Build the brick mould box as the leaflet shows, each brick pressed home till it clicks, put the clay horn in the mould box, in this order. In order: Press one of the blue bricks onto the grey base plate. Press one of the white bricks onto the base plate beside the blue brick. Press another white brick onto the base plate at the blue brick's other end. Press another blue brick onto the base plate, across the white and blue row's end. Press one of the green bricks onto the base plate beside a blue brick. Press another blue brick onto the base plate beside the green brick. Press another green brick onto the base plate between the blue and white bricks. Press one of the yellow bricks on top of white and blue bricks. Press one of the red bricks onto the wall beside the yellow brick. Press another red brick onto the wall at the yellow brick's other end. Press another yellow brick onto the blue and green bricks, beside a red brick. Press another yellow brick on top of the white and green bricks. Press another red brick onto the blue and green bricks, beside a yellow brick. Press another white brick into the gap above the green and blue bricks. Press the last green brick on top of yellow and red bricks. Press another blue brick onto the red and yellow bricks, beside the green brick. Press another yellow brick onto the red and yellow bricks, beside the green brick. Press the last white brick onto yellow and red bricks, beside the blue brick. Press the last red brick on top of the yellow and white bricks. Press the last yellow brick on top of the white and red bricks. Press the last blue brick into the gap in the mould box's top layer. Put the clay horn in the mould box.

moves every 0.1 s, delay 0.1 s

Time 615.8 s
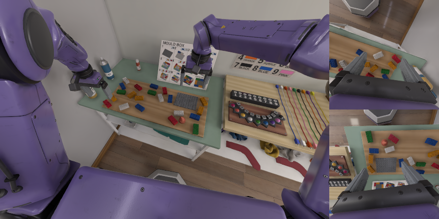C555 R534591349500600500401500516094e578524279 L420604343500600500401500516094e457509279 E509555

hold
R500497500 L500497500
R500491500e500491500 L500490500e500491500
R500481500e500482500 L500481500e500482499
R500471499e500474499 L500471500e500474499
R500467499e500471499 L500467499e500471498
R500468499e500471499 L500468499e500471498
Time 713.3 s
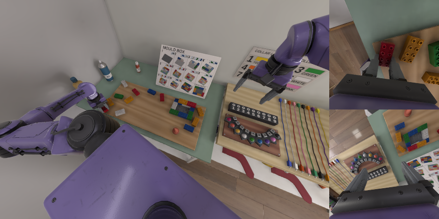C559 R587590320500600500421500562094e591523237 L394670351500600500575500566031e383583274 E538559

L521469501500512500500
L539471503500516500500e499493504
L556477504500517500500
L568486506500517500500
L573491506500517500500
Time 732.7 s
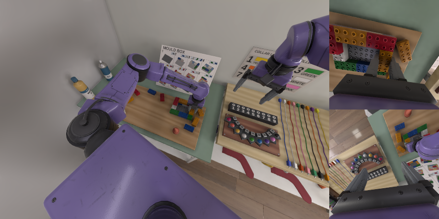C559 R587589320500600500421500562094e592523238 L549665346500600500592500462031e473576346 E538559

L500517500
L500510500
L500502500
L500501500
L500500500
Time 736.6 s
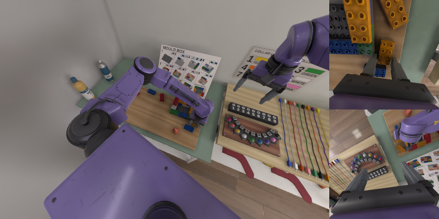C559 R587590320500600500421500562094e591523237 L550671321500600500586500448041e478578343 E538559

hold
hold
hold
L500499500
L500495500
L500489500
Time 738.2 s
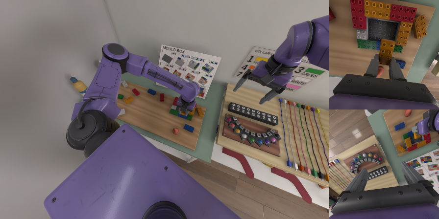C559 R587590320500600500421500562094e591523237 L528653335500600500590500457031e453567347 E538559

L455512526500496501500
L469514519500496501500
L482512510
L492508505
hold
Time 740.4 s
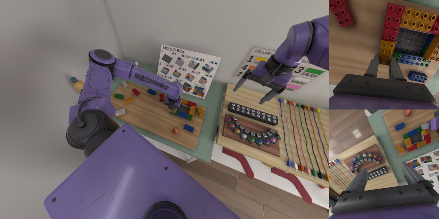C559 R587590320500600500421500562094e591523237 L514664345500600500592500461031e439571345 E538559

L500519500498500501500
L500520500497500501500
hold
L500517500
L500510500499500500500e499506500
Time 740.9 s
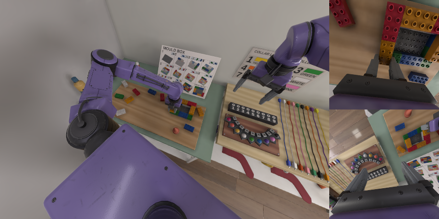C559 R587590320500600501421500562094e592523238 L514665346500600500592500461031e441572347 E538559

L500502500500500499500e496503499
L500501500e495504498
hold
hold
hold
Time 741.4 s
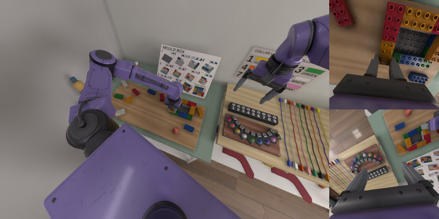C559 R587590320500600500421500562094e591523237 L514664345499600500592500461031e439572345 E538559

hold
hold
L500500500500500500510
hold
hold
hold
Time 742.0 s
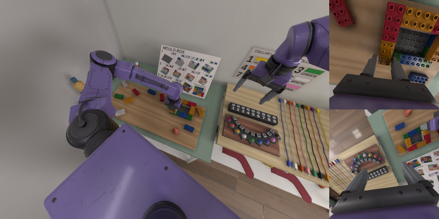C559 R587590320500600500421500562094e591523237 L514665345499600500592500461041e439572345 E538559

L500495500501499499500
L500486500500498499500
L494478504500494500500
L485474510500487500500
L471479519500481500511
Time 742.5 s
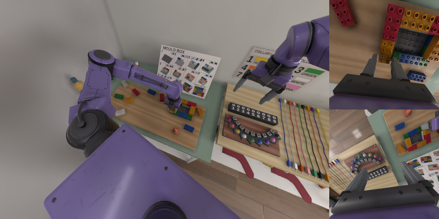C559 R587590320500600500421500562094e591523237 L513662345500600500593500463041e437571345 E538559

L457486528500478500500
L447494535500477500500
L441500538500477500500e452507477
L439503539500476500500e455509475
L439504539500476501500e460509475
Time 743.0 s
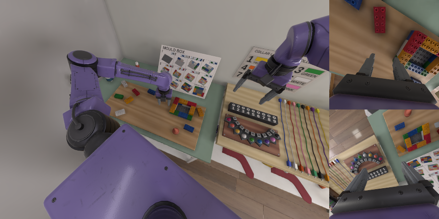C559 R587590320500600500421500562094e591523237 L498656356501600500599499490052e422569339 E538559

L439503540500476501500
L439503539500476501500
L439504540500476500500
L439504540500476500500
L439504540500476500500
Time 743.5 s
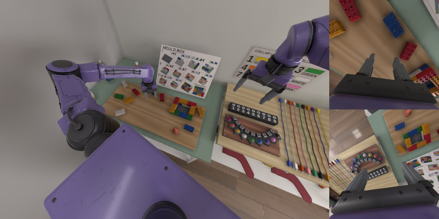C559 R587590320500600500421500562094e591523237 L474657371500600500597500522052e408572330 E538559

L439504539500477501500
L441506538501478501500
L446509535501478501500
L456511528501480501500
L471512519500483500500
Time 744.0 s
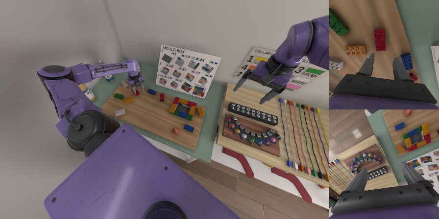C559 R587590320500600500421500562094e591523237 L451659387500600500586500551052e403573325 E538559

L484510510500488500500
hold
L498503501
hold
hold
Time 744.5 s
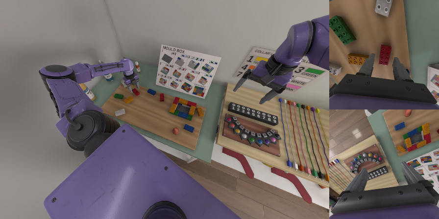C559 R587590320500600500421500562094e591523237 L443663392500600500576500565052e404573326 E538559

hold
L501508500500498500500
L501516500500496500500
L501521500
L500520501
L501515501
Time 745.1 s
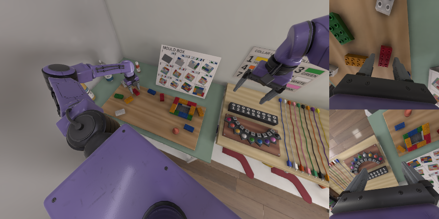C559 R587590320500600500421500562094e591523237 L443667392500600500574500567052e405573327 E538559

L500510500
hold
hold
hold
L500500500500500500460
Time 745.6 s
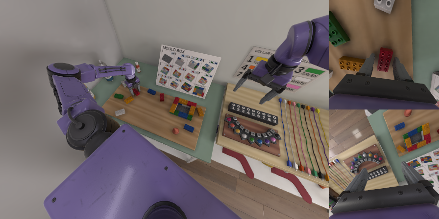C559 R587590320500600500421500562094e591523237 L443671392500600500574500567052e407573329 E538559

L500500500500500500460
L500500500500500500460
L500500499500500500490
L500499499500500500490
L500495499500500500490
L501489499
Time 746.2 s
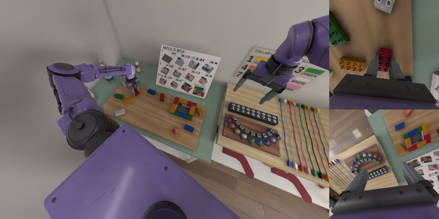C559 R587590320500600500421500562094e591523237 L443671392500600500574500567031e407574329 E538559

L506478497500498500500
L514470492500495500500
L529469482500493500500
L544474473500492500500
L555482467500492501500
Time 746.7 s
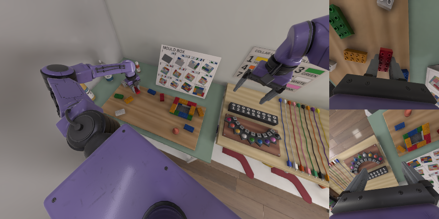C559 R587590320500600500421500562094e591523237 L447663390500600500571500570031e404573326 E538559

L560489464500492501500
L562493463500492500500
L562495462499491500500
L562495461499491499500e522495519
L562494461499491499500e526495521
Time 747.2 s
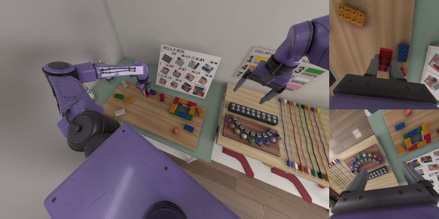C559 R587590320500600500421500562094e591523237 L469658376499600501563500578031e407572329 E538559

L562494461500492499500e530495522
L562494462500492500500e536495524
L562495461500492500500e541494524
L562495462500492500500e547492524
L563495461500492499500
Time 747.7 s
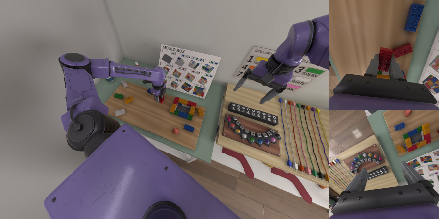C559 R587590320500600500421500562094e591523237 L493656361499600500553500585031e420569338 E538559

L562495462500492499500
L561497463500492499500
L556500466500492499500e555494513
Re499501500 L545506472499493499500e547500508
L532511480499494499500e534504505
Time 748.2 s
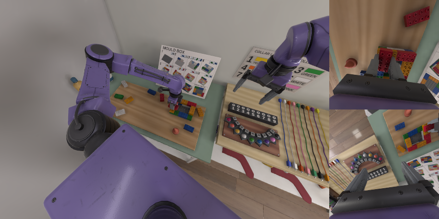C559 R587590320500600500421500562094e591523237 L517655347499600501544500590031e441566346 E538559

L517511489500496500500e521505502
hold
L502502499500499500500
hold
L500500499
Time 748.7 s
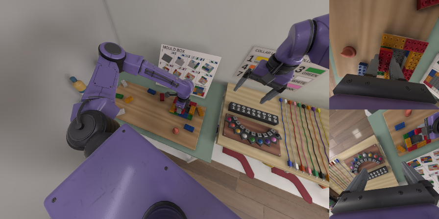C559 R587589320500600500421500562094e591522236 L526657341500600500539500592031e450566347 E538559

hold
L500503500
L500509500
L500514500
L499516500
L499514501
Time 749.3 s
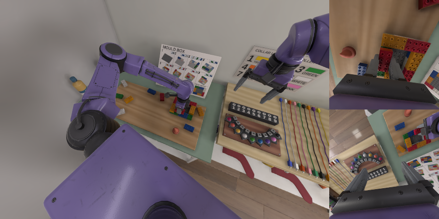C559 R587589320500600500421500562094e591522237 L526659341500600500539500592031e451567347 E538559

L498511500
L499507500
hold
L500502500
hold
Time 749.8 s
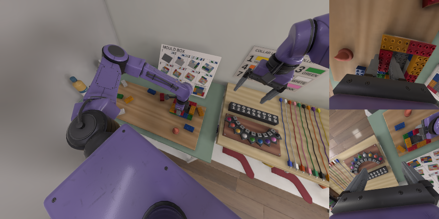C559 R587589320500600500421500562094e591522237 L525663342500600500539500592031e452568347 E538559

hold
L499501500
L499500501
L499501501
L499502501
L500502500
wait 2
L500509500
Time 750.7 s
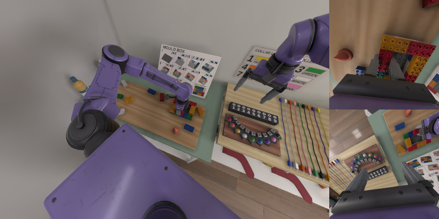C559 R587589320500600500421500562094e591522237 L525663342500600500539500592031e452568347 E538559

L500515500
Re500499500 L499518500e503511500
L499519500500500500500
L499519500
L499517500
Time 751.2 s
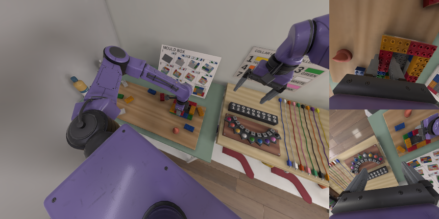C559 R587589320500600500421500562094e591523238 L526664343500600501539499592031e453570348 E538559

L499510500
L499502500
L499501500
L499500500
hold
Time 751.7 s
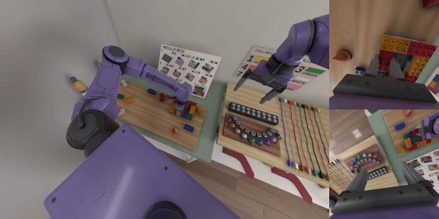C559 R587589320500600500421500562094e591522237 L525664342500600501538499592031e451569347 E538559

hold
hold
hold
L500500500499500500510
hold
hold
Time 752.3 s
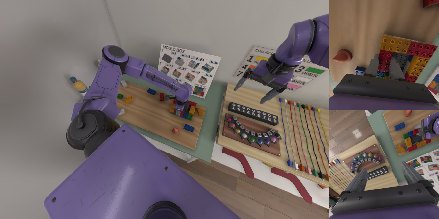C559 R587589320500600500421500562094e591522237 L525664342500600500539500592041e451569347 E538559

hold
L499494500500498500500
L497484500500496500500
L485477500500493500511
L465476500500490500500e458490494
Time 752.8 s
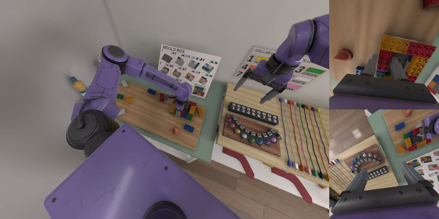C559 R587589320500600500421500562094e591522236 L525662342500600500537500593041e451568347 E538559

L446483500500487500500e439496488
Re501499500 L433491501500486500500
L427497500500486500500e426507474
L426500500500486501500e422511466
L425503499500486501500
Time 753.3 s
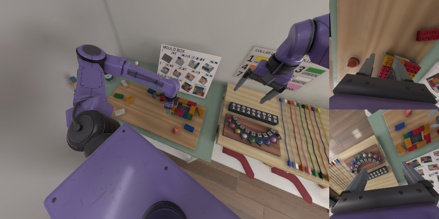C559 R587589320500600500421500562094e591523236 L506656342501600500522500598052e429566342 E538559

L425503500500486501500
L425503500500486501500
L425503500500486501500
L425503500500485501500
L424503500500485501500
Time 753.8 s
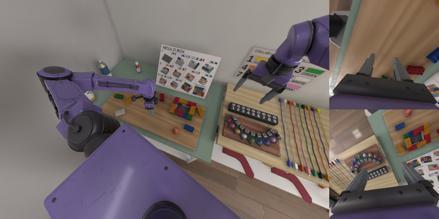C559 R587590320500600500421500562094e591523237 L477657343501600500503500600052e400575322 E538559

L424503500500485501500
L424503500500486501500
L424503501500486501500
L423503501500486501500
L424504501500486501500
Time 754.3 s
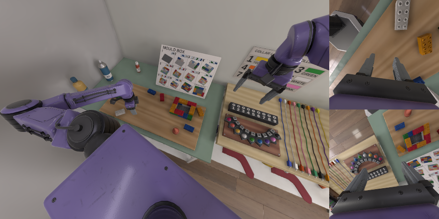C559 R587590320500600500421500562094e591523237 L448658343501600500484500599052e385582291 E538559

L426506500500487501500
L437509500500488501500
L453513500500489501500
L471512500500491501500e500497491
L485509500
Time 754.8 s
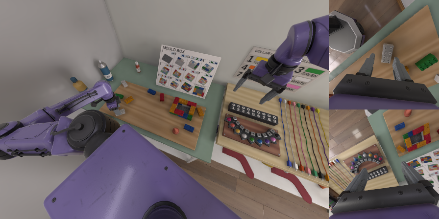C559 R587590320500600500421500562094e591523237 L421661343500600500467500594052e383583272 E538559

hold
hold
hold
hold
L500508501
L500516501
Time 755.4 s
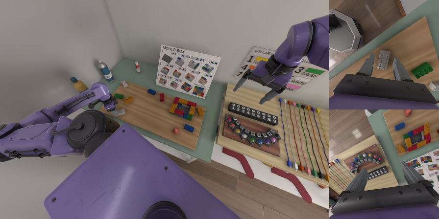C559 R587590320500600500421500562094e591523237 L417663343500600500462500593052e383582271 E538559

L500520501
L500519500
L501514500
L501509500
L501505500
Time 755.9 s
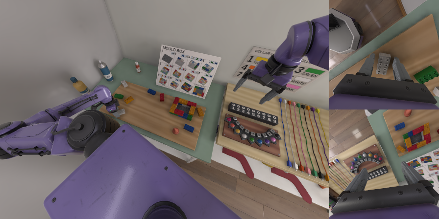C559 R587590320500600500421500562094e591523237 L417670344500600500462500593052e383583273 E538559

hold
hold
L500500500500500500460
L500500500500500500460
L500500500500500500468
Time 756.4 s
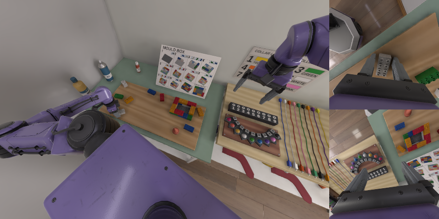C559 R587590320500600500421500562094e591523237 L418671344500600500462500593032e383584274 E538559

hold
L500499500
L500495500
L501489499500501500500
L507478499500504500500e499495496
L517470498500508500500e499493499
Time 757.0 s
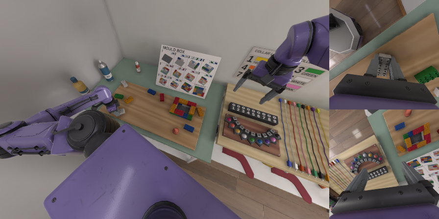C559 R587590320500600500421500562094e591523237 L418669344500600500463500593031e383583274 E538559

L534469498500511500500e499493509
L551475497499512500500e499494523
L563484497499512500500
L570490496499512500500
L572494496500512499500
